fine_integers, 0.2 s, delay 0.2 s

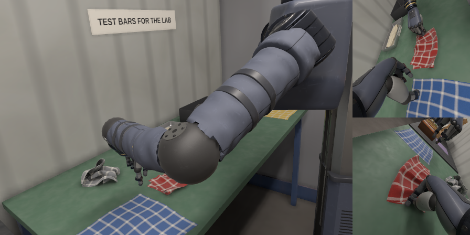R 397 -114 12, 3 6 -100, 35 93 7, 0, tips 7 54 120, 20 35 119, 6 48 67, -10 41 57, -21 41 52. L 491 171 113, 1 1 -100, -13 99 1, 22, tips 15 -21 124, 15 -72 126, 7 -44 74, -10 -40 66, -21 -39 59. Base. Camera 156 809 530, 29 -90 -31, -96 -28 -9
39745,-11407,1197,5546,30748,1064,0,744,5418,12016,1958,3500,11886,591,4753,6671,-975,4078,5720,-2148,4064,5187,49123,17128,11257,-2057,31287,132,2190,1483,-2120,12407,1506,-7224,12552,663,-4396,7437,-1017,-4015,6604,-2123,-3939,5941,0,0,0

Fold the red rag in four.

39904,-11045,1185,5552,30751,1062,0,1859,7917,10691,2345,1686,10613,591,4653,6471,-1014,4334,5575,-2133,4129,5117,49110,17135,11201,-2058,31290,133,2167,1494,-2100,12408,1496,-7195,12546,660,-4407,7390,-1028,-4044,6545,-2089,-3942,5940,0,0,-1
